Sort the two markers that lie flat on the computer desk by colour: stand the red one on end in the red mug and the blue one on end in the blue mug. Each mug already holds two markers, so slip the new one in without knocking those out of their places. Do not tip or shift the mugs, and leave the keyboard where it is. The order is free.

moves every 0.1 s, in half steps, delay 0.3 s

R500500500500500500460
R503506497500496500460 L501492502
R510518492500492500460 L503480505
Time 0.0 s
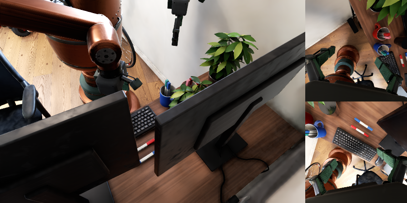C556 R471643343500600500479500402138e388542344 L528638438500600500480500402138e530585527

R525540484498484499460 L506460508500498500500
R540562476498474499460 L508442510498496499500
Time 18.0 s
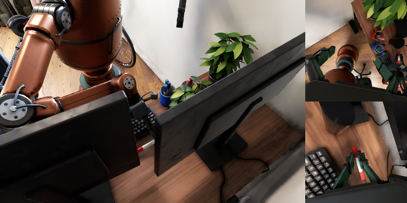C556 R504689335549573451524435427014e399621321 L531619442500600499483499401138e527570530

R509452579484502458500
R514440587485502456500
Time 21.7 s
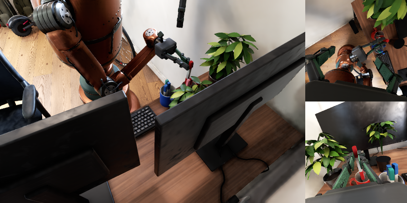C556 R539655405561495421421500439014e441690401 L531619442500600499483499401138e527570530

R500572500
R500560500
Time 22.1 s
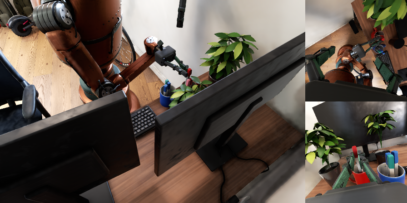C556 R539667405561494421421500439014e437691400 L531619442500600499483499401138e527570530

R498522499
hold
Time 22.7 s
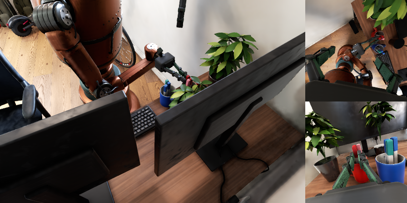C556 R539676405561495421421500438014e434692400 L531619442500600499483499401138e527570530

R500500500500500500512
hold
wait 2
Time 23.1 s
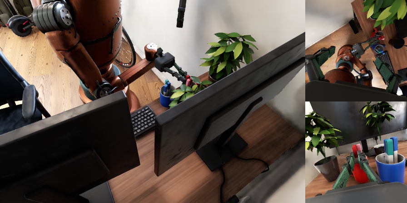C556 R539676405561495421421500438014e434692400 L531619442500600499483499401138e527570530

hold
R495494505
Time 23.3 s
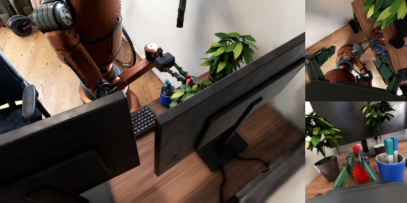C556 R539676405561495421421500438022e434692400 L531619442500600499483499401138e527570530

R491486512
R481470524502498501500
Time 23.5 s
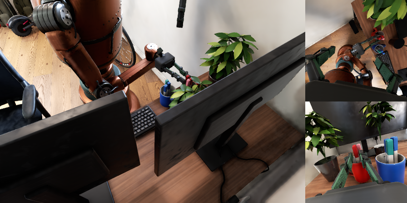C556 R539676405561495421421500438026e434692400 L531619442500600499483499401138e527570530

R475454532502498501534
R469432539502498501500
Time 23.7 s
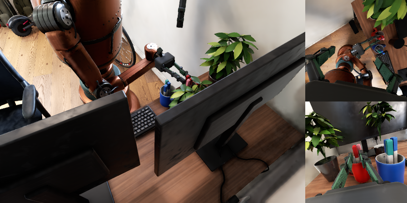C556 R539676405561495421421500438026e434692400 L531619442500600499483499401138e527570530

R467416539
R470416535
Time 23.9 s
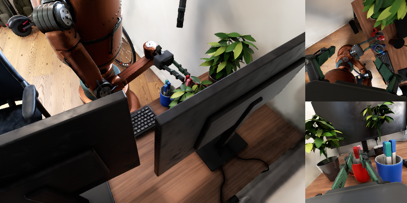C556 R537673408562495422422500438026e434692401 L531619442500600499483499401138e527570530

R476430529499502498500e502502544
R485456517e498502539
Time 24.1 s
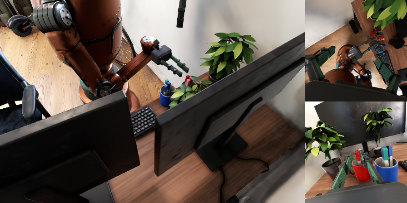C556 R534667411563496422422500437035e433693403 L531619442500600499483499401138e527570530

R493478509
R498492501498502499500
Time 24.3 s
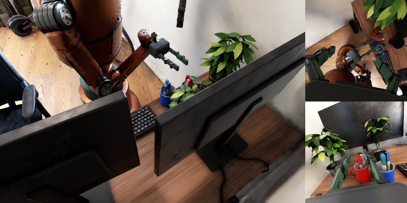C556 R532659414563496422422500437052e434693406 L531619442500600499483499401138e527570530

hold
hold
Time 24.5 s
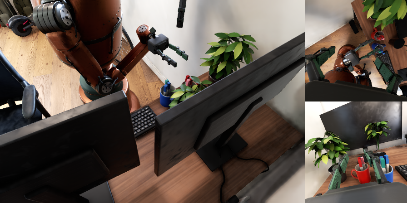C556 R530655416562496422422500438060e434693410 L531619442500600499483499401138e527570530

hold
hold
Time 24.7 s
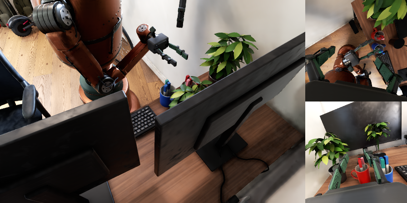C556 R530655416562495422421500438060e434693411 L531619442500600499483499401138e527570530

hold
hold
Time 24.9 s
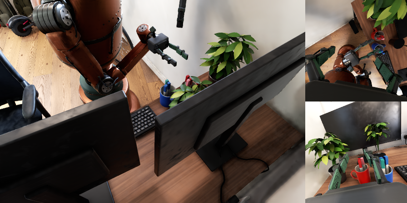C556 R530655416562495421421500438060e434693411 L531619442500600499483499401138e527570530

hold
hold
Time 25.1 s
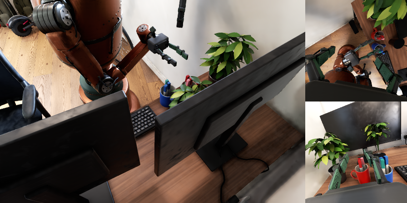C556 R530655416562495421421500438060e434693411 L531619442500600499483499401138e527570530

hold
hold
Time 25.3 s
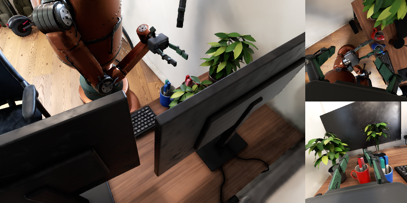C556 R530655416562495421421500438060e434693411 L531619442500600499483499401138e527570530

hold
hold
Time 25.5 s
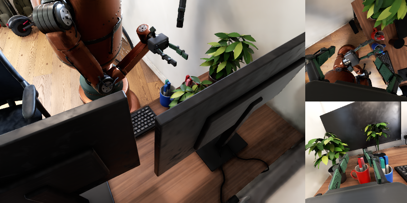C556 R530655416562495421421500438060e434693411 L531619442500600499483499401138e527570530

done
